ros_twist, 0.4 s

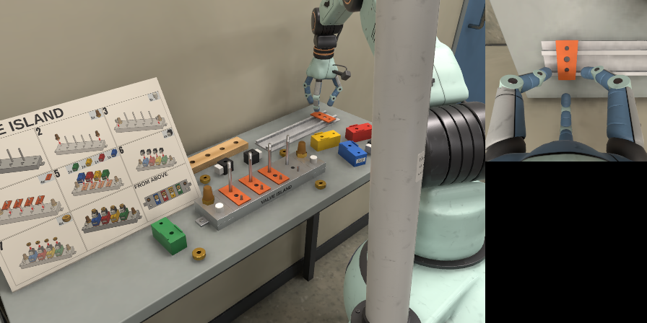R 516 -355 57, 0 0 -100, 51 86 0, 53, tips 0 -34 147, 30 17 147, -30 17 146. Base. Camera -241 555 586, 66 -52 -54, -63 -78 -3

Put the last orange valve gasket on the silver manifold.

twist: {linear: {x: -0.005, y: 0.001, z: -0.032}, angular: {x: 0.00, y: 0.00, z: 0.00}}
gripper: {position: 0.052}
thumb: {thumb_x: 0.000, thumb_y: 0.000, thumb_z: 0.000}
index: {index_x: 0.000, index_y: 0.000, index_z: 0.000}
middle: {middle_x: 0.000, middle_y: 0.000, middle_z: 0.000}
cmd_vel: {linear: {x: 0.000, y: 0.000}, angular: {z: 0.000}}
